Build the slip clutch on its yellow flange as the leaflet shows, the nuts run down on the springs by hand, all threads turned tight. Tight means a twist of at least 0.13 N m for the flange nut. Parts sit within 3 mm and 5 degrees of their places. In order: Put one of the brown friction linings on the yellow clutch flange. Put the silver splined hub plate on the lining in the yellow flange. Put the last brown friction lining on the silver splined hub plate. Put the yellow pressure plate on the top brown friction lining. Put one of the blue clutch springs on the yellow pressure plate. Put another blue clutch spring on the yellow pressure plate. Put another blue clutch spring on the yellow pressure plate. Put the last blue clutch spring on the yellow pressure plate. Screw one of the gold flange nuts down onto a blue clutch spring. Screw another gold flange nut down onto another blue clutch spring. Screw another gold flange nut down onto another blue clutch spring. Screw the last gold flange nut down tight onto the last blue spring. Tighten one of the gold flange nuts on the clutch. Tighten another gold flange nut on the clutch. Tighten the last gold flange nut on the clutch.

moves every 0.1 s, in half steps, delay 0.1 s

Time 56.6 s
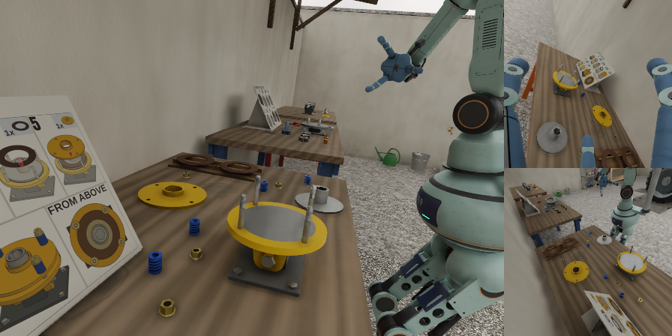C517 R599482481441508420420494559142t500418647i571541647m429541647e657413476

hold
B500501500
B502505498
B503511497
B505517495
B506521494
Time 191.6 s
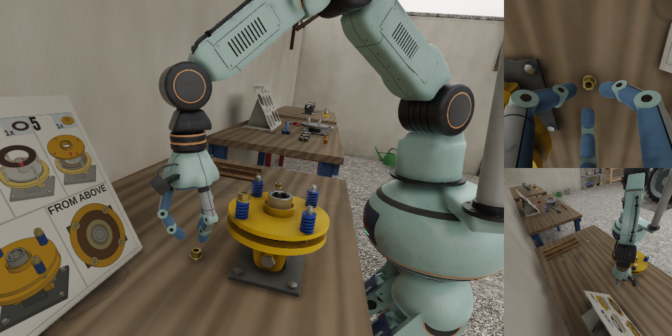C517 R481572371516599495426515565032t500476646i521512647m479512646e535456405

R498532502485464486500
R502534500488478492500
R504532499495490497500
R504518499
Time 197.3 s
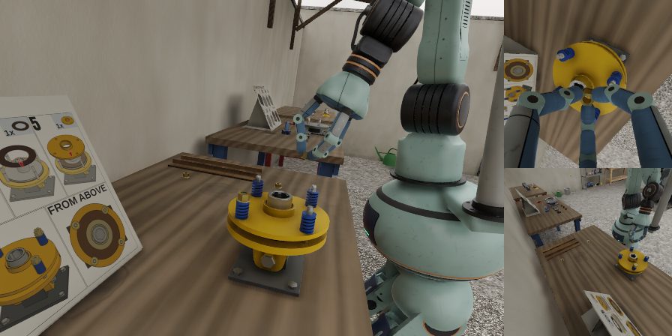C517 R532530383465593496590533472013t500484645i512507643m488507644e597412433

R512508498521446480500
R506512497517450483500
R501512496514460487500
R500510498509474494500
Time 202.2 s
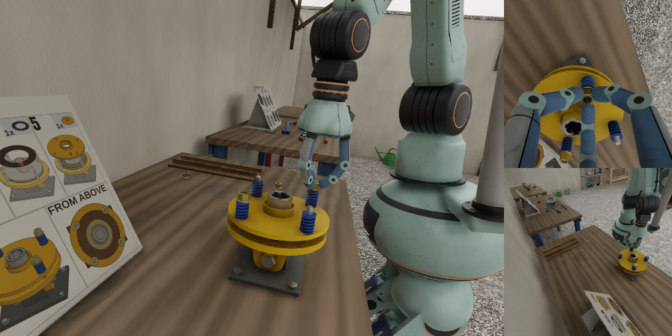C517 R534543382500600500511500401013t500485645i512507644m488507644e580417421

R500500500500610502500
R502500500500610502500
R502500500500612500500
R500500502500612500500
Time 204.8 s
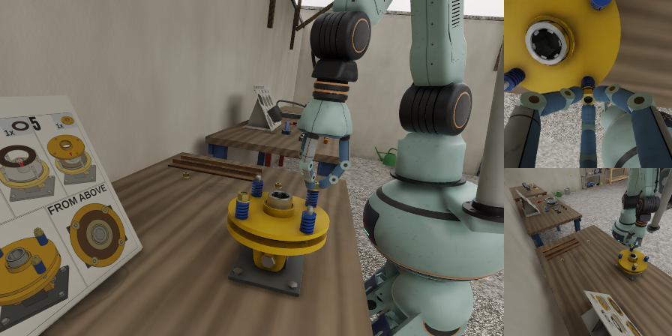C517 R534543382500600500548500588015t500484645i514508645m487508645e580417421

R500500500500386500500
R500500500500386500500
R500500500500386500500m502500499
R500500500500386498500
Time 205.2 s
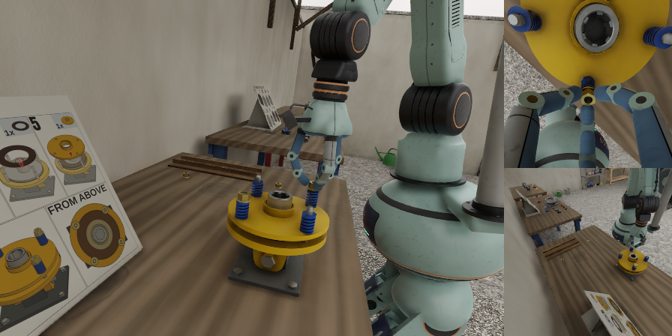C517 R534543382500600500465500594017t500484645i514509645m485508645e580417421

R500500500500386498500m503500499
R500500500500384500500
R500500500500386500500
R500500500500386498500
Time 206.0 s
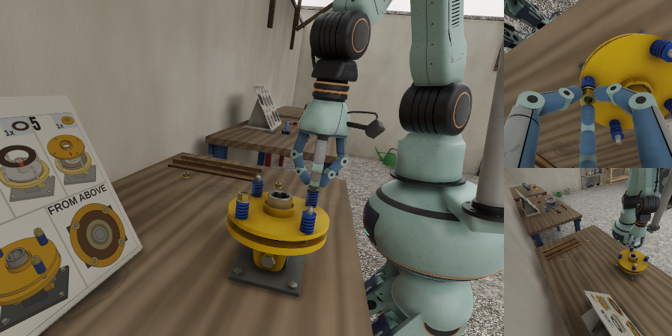C517 R534543382500600500419500441016t500484645i514509645m486508644e580417421

R500500498498384500500
R502500500500384500500t500502499
R502502500500384498500m504499498
R500502500500386498500
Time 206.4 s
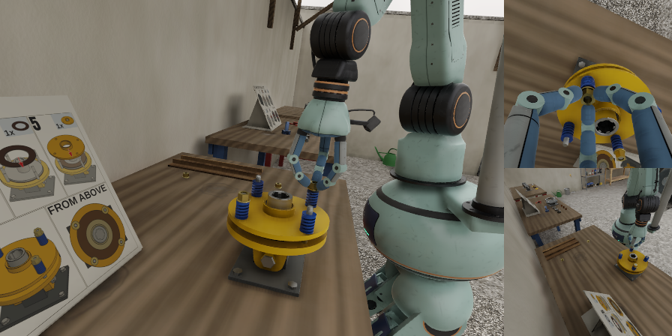C517 R534543382500600500495500400016t500484645i513508645m486508644e580417421

R500500500500388500500
R500500500500386500500i498498498
R500500500500384500500
R500500500500386500500
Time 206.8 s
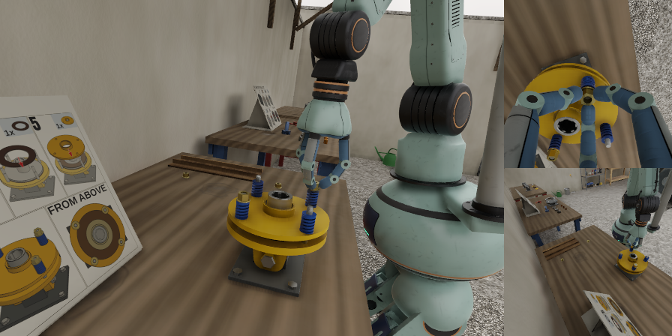C517 R534543382500600500564500423016t500484645i513508644m487508644e580417421

R500500500500386500500t500502499i498498499
R500500500500410500500t500503499
R500500500500458500500
R500500500500488500500
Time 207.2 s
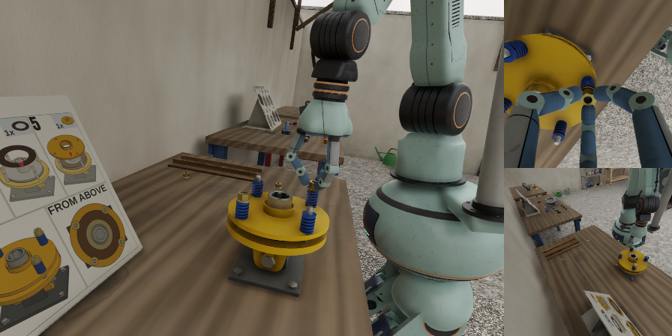C517 R534543382500600500599500485016t500484644i514508644m487508644e580417421

hold
Rm504498499
Rt500498501i501500501m499500501
Rt500501500i496498499m502498499
Rt500506498i491495496m507495496
Ri492495496
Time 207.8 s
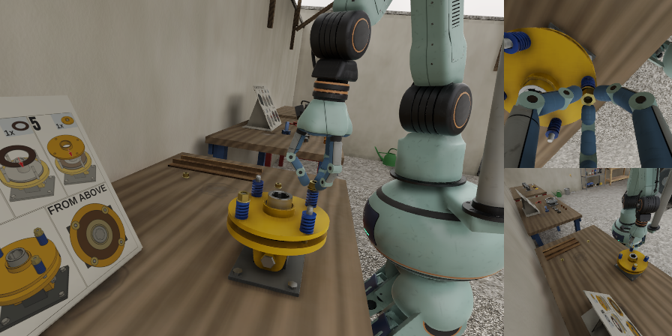C517 R534543382500600500599500487015t500484645i513508645m487508644e580417421

R500500500500508500500t500507497i492495496m508496496
R500500500500548500500
R500500500500592500500i492495496
R500500500500610500500i491496495m508494496
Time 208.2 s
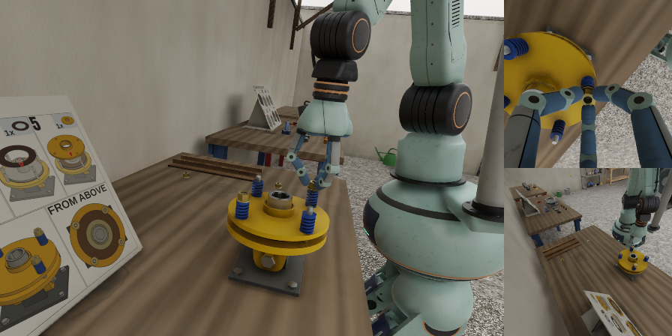C517 R534543382500600500593500462013t500485645i513506644m488509644e580417421

R500500500500614500500t500507497i490497495m508493496
R500500500500616500500
R500500500500614500500
R500500500502614500500m507492495
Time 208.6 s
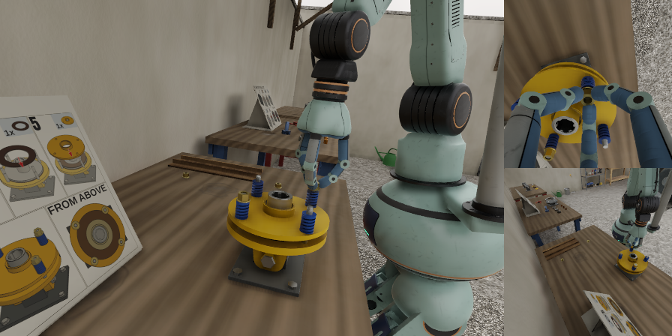C517 R534543382500600500531500405013t500485645i513506644m489509644e580417421

R500500500502616500500i490498495
R500500500500614502500
R502500500500614502500
R502500500500616500500
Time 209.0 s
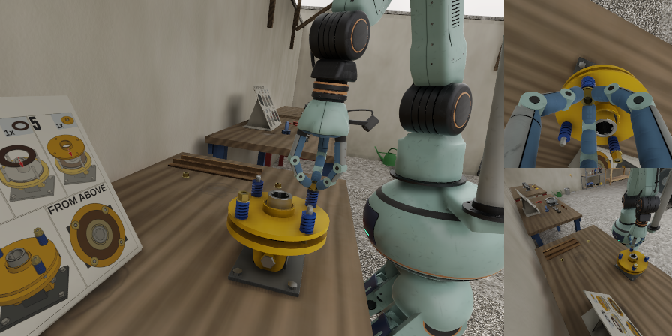C517 R534543382500600500447500415012t500485645i513506644m488508644e580417421

R500500500500614500500
R500500500500616500500
R500500500500616500500
R500500500500614500500
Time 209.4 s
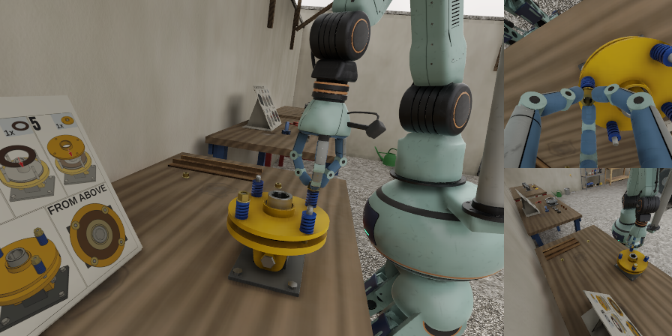C517 R534543382500600500401500486012t500486645i512507644m488508644e580417421

R502500500500616502500
R502500500502616502500
R502500500500614500500
R500500500500614500500
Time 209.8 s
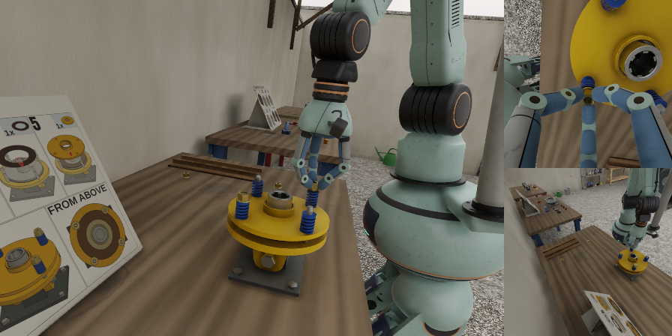C517 R534543382500600500426500567012t500486645i512507644m488508644e580417421

R500500500500616500500i490498496m508491495
R502500500500614502500
R502500500500614502500
R502500500500614500500
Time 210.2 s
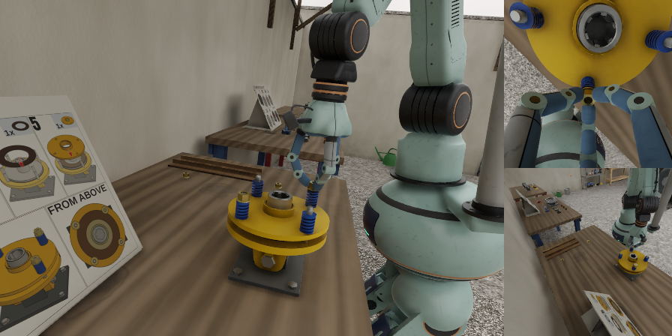C517 R534543382500600500503500600012t500486645i512508645m488507644e580417421

R500500500502606500500
R500500500502566500500
R502500500500524500500
hold
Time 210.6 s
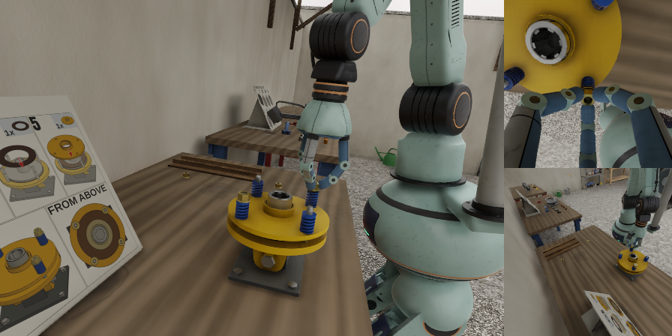C517 R534543382500600500561500579012t500486645i512508645m488507644e580417421

hold
Rt500503499i495498498m504497498
Rt500501500i500499500m500501500
Rt500498500i502501500m498501500
Ri501501500
hold
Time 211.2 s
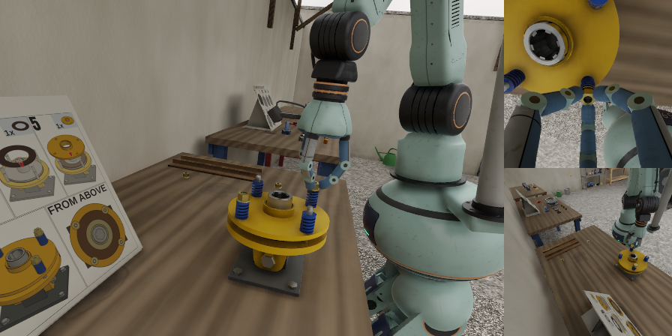C517 R534543382500600500561500579016t500484645i514508645m487508645e580417421

hold
R500500500500474500500
R500500500500428500500
R500500500500396500500
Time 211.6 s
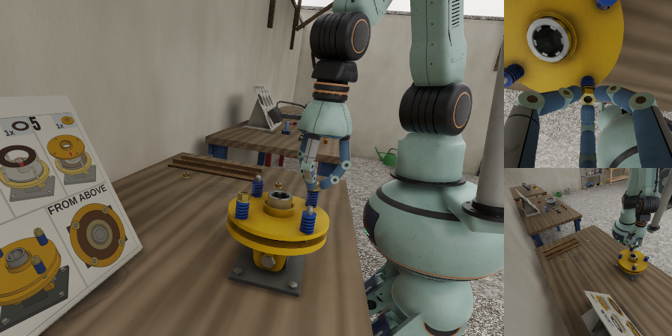C517 R534543382500600500538500592017t500483645i514509645m486508644e580417421

R500500500500388500500
R500500500500386498500i499499499m501500500
R500500500500386498500
R498500498498384498500i499499499
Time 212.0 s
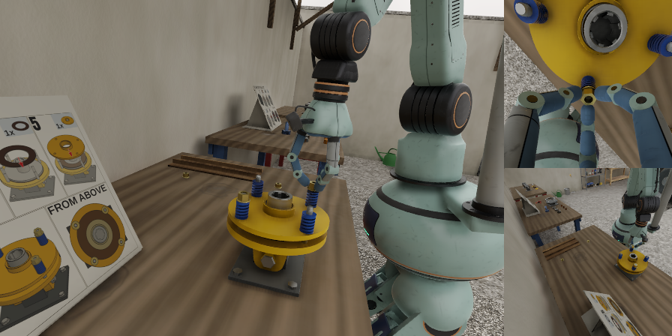C517 R534543382500600500455500589017t500483645i514509645m486508644e580417421

R500500500498386500500i499499499
R500500500500386500500
R500500500500386500500i499498499
R500500500500384498500
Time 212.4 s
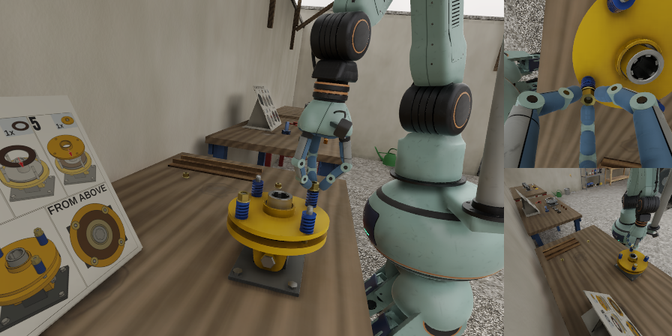C517 R534543382500600500403500523017t500483645i514509644m486508645e580417421

R500500500500386498500i500499500
R500500500500388500500
R500500500500384500500
R500500500500384498500
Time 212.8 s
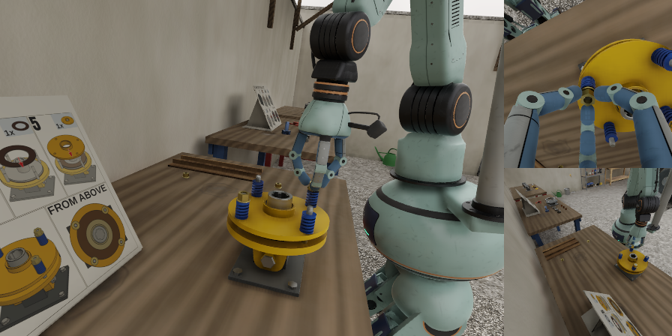C517 R534543382500600500420500440017t500483645i514509644m486508645e580417421

R500500500500386498500i499500500
R500500500500386500500
R500500500500386500500
R502500500500384500500
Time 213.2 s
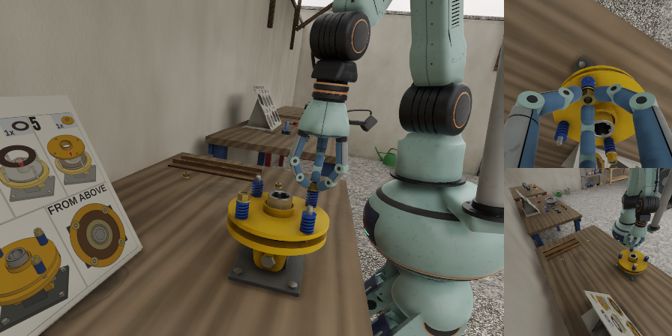C517 R534543382500600500495500400018t500483645i514509645m485508645e580417421

R500500500500386498500t500501500
R500500500500384498500
R500500500500386500500
R500500500498386500500
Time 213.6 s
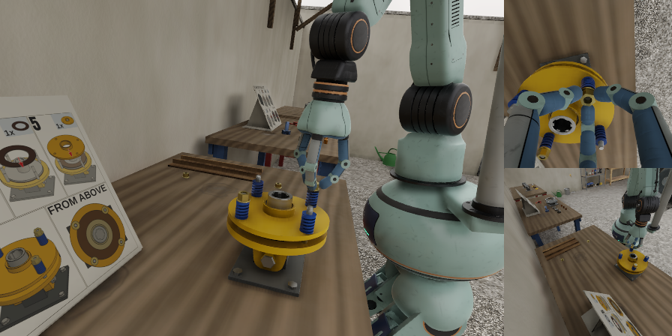C517 R534543382500600500572500431017t500483645i514509645m485508645e580417421

R500500500500384498500
R500500500500412500500t500501499i500499500
R500500498500458500500
hold
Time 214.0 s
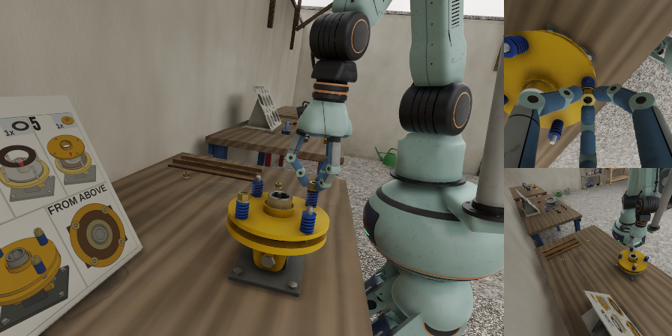C517 R534543382500600500599500487016t500484645i514509645m486508645e580417421

hold
Rt500496502i499499502m501500502
hold
Rm501499502
Rt500502500i498498499m501499499
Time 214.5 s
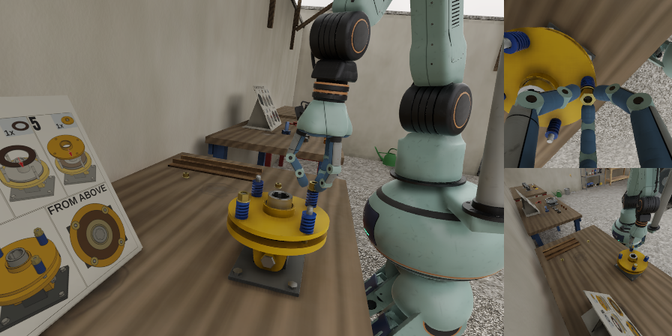C517 R534543382500600500599500487018t500480647i514508647m487508647e580417421

Rt500507498i493496496m506496496
Rt500510496i488493493m511493493
Rt500509495i488493492m512493493
R500500500t500505497i490494494m509495495
R500500500500508500500
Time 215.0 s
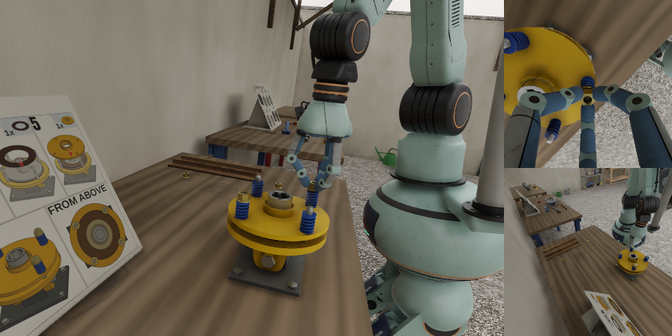C517 R534543382500600500599500487012t500485645i512507645m488506645e580417421

R500498500500548500500t500505498m509495495
R498500500500590502500t500506498
R498500500500610502500t500507497i489495494m510494494
R500498500500614500500i488495494
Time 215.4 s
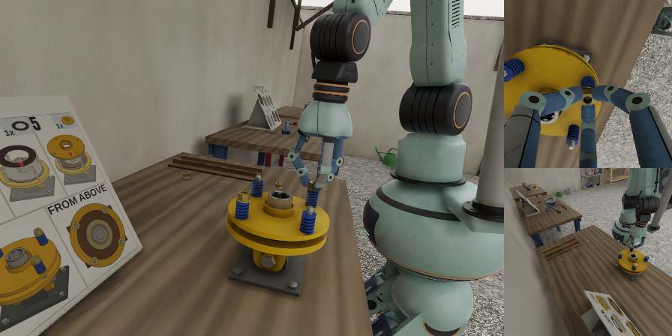C517 R534543382500600500576500435012t500485645i512506645m489507645e580417421

R500500502500614500500
R500500502500614500500
R500498502500614500500
R500500502502616500500
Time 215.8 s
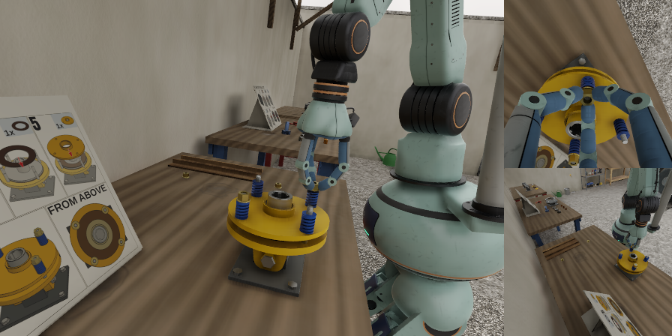C517 R534543382500600500499500400012t500485645i512507645m489507645e580417421

R502500500502616500500
R502500500500614500500
R502500502500614502500
R502498500500616502500
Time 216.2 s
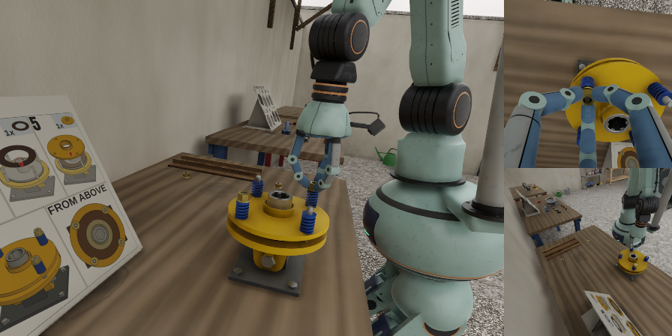C517 R534544382500600500423500436012t500485645i512507645m488507645e580417421

R502500500500616500500
R502500500500614500500
R502500500500614500500
R502500500500616500500
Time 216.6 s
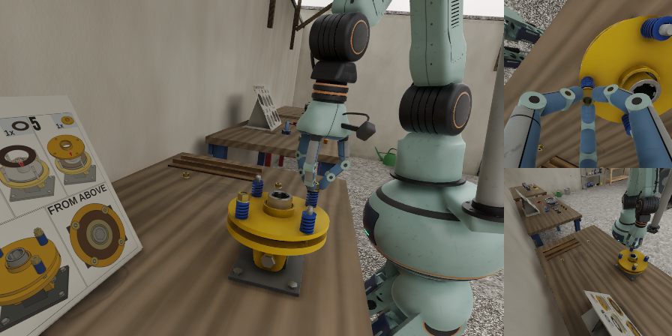C517 R534544382500600500402500518012t500485645i512507645m488507645e579417421

R502500500500614500500
R502500500500614500500
R502498500502614502500
R502500498502616502500
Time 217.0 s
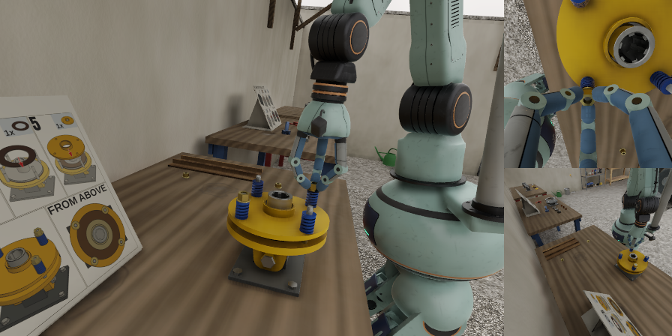C517 R534544382500600500451500587012t500485645i512507646m488507645e580417421

R502500498500614500500
R502498498500614500500m511492493
R500500498500616502500
R500500498500606502500
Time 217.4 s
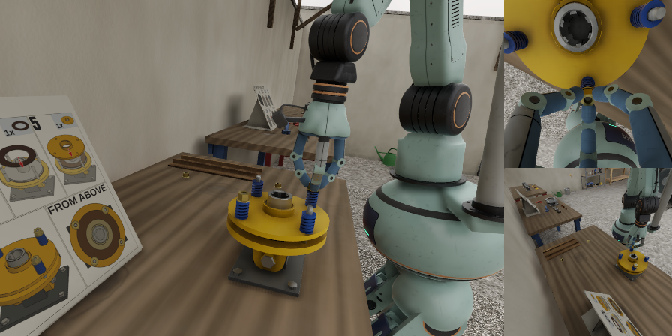C517 R534544382500600500536500593012t500485645i512507646m488507645e579417421

R500498498500564500500
R500500498500522500500i488495494
hold
hold
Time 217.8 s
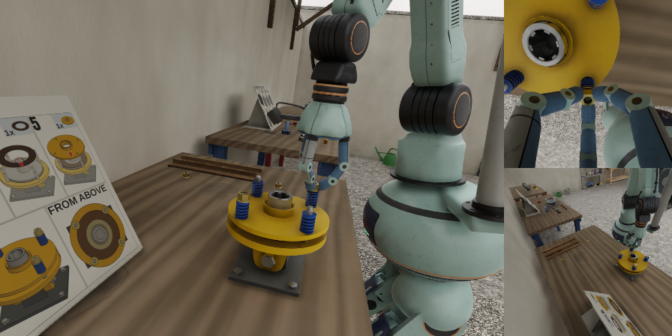C517 R534544382500600500561500579012t500485645i512507646m488507645e579417421

R500500498500500500500t500504498i490496495m508494495
Rt500501500i497499499m503498499
Rt500499500i501500500m499501500
Rt500497500i502501500m498501500
R500500500
Rt500499500
R500500500500492500500t500501500
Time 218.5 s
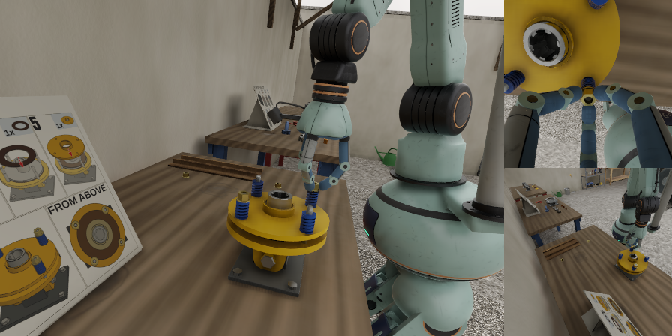C517 R534544382500600500561500579018t500482645i514508646m486508645e580417421

R500500500500452500500
R500500500500408500500
R500500500500390498500
R500500500500386498500
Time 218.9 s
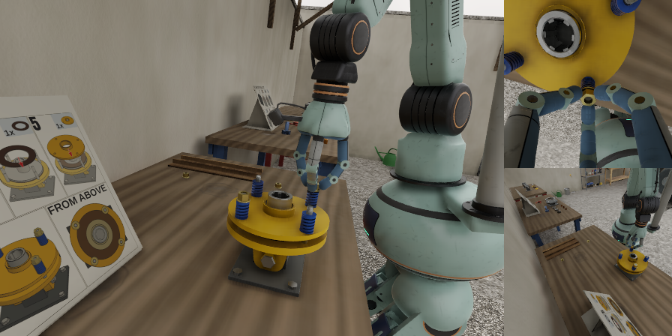C517 R534544382500600500519500598018t500483645i515509646m486508645e579417421

R500500500498386500500
R500500500498384500500
R500500500500386498500
R500500500500386498500
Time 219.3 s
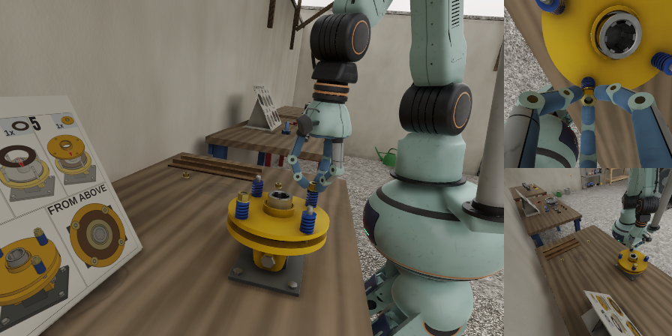C517 R534544382500600500437500577017t500483645i515509646m486508645e579417421

R500500500500384500500
R500500500500386500500
R500500500500386498500
R500500500500384498500
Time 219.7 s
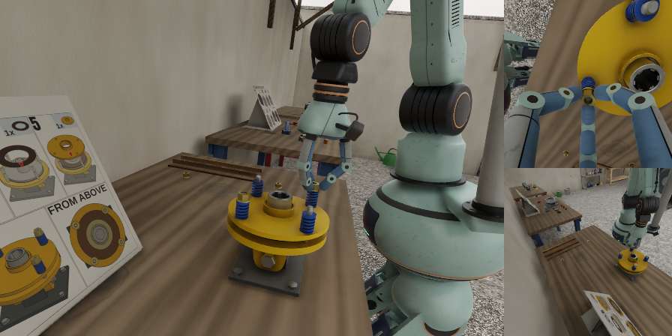C517 R534544382500600500400500502018t500483645i515509646m486509645e580417421

R500500500500384500500
R500500500500386500500
R500500500500386498500
R500500500500386498500
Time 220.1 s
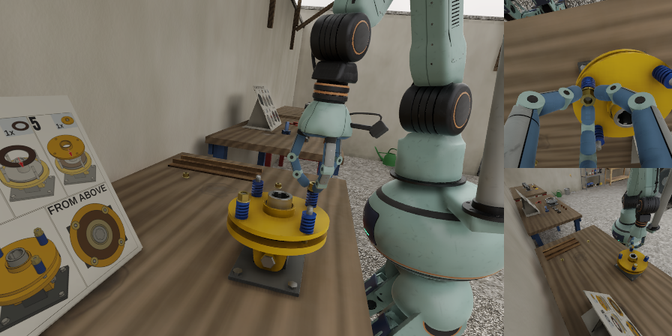C517 R534544382500600500435500424018t500483645i515509646m486509645e580417421

R500500500500386500500
R500500500500386500500
R500500500500384498500
R500500500500386498500
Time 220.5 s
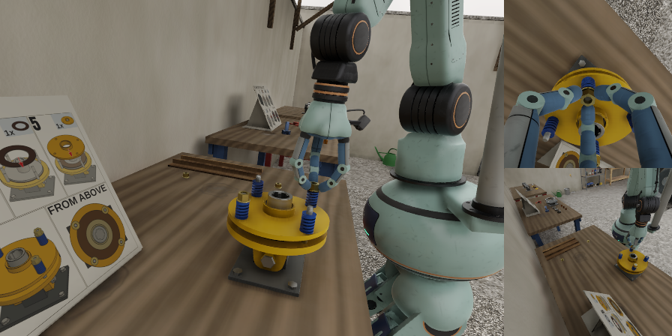C517 R534544382500600500527500404018t500483645i515509646m486509645e580417421

R500500500500386500500
R500500500498384500500
R500500500500386498500
R500500500500394500500
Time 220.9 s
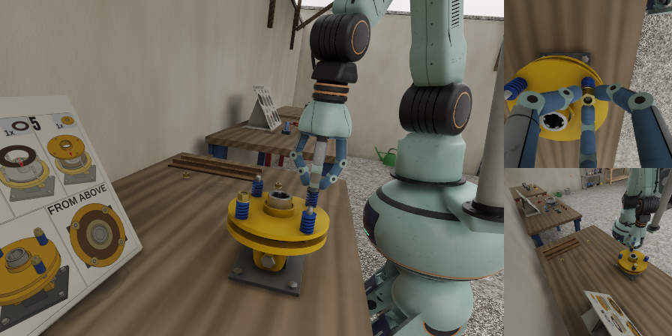C517 R534544382500600500586500449018t500483645i515509646m485508645e579417421

R500500498500434500500
R502500500500476500500t500499500i502501500m499501500
Rt500498501m498501501
R500500500t500498501
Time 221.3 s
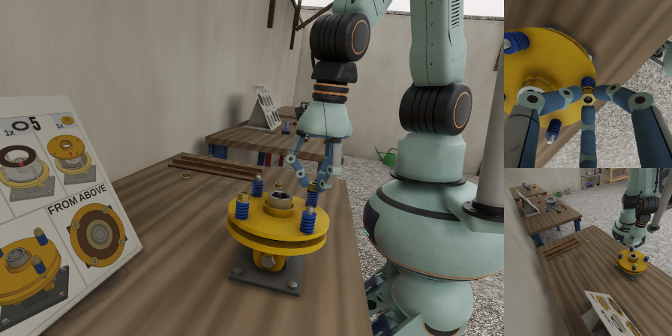C517 R534544382500600500599500487018t500483645i515509646m486509645e580417421

Rt500502501i497498500m502499501
Rt500503501i497498501m503498501
Rt500504501
Rt500501500i499499500m501499500
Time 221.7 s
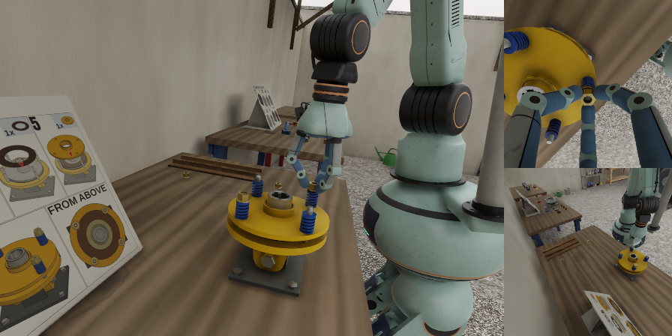C517 R534544382500600500599500487016t500484647i514508647m487508647e580417421

Rt500504498i495497497m505497497
Rt500507496i490494494m509494494
R500500500500508500500t500508496i490494494m510494494
R500500500500548500500t500509495i489494494m511494494
R500498500500590500500t500509496
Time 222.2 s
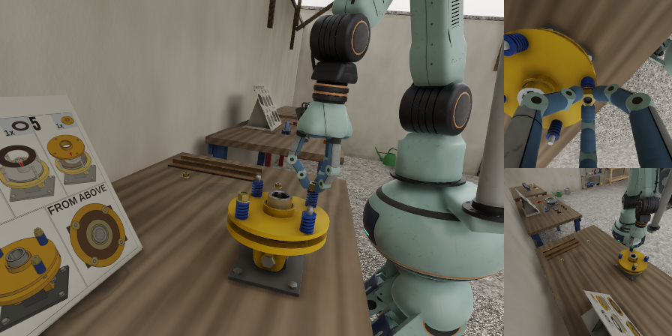C517 R534544382500600500596500472012t500485646i513507646m489507645e579417421

R500498500500612500500t500510496i488494494m511493494
R500498500500614500500
R500498500500616500500t500510495
R502500500502614502500i488493493
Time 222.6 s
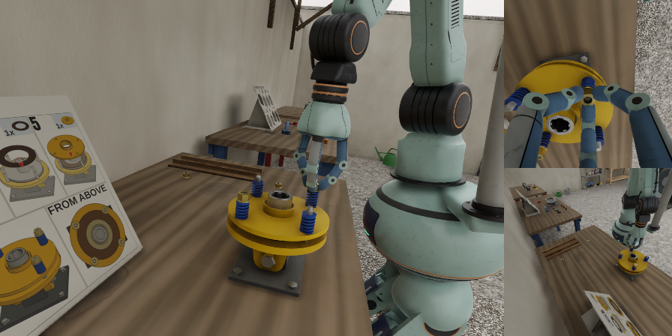C517 R534544382500600500542500409012t500486646i513507646m489507646e579417421

R502500500502616502500
R502498500500616500500
R502498500500614500500
R502500500500614500500
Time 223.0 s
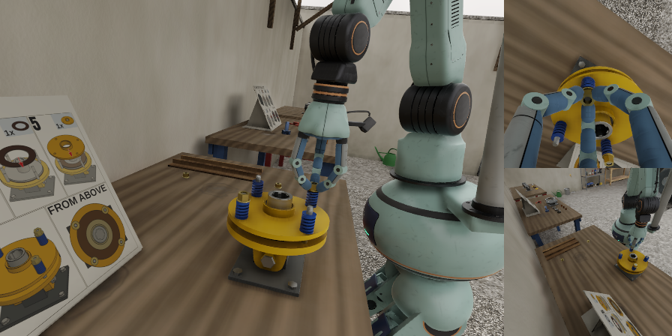C517 R534544382500600500457500410012t500486646i512507646m488507646e579417421

R502500500500614500500
R502498500500614502500
R502498500500614502500m512492493
R502498500500616500500
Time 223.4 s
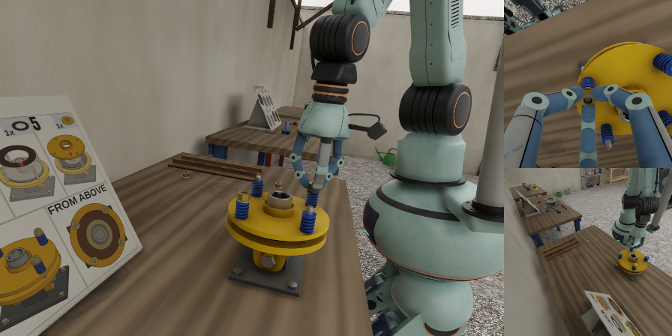C517 R534544382500600500403500474012t500486646i512507646m488507646e579417421

R500500500500616500500
R500500500500614500500
R502498498500616502500
R502498498500614502500
